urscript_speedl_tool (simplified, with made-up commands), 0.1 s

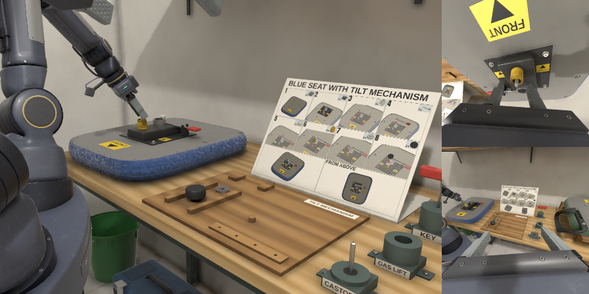R -62 -24 375, 43 41 80, 89 -5 -45, 110. L -250 241 1225, 48 85 23, -44 0 90, 47. Base. Camera 391, 0 28 96, 100 0 0

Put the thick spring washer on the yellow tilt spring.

right: speedl(in_tool([0.000, 0.000, 0.000, 0.00, 0.00, 0.00]), a=5)
right: rq_move(0)
left: speedl(in_tool([-0.128, -0.079, -0.163, 0.22, 0.01, 0.34]), a=5)
left: rq_move(144)
set_base([0.000, 0.000, 0.00])
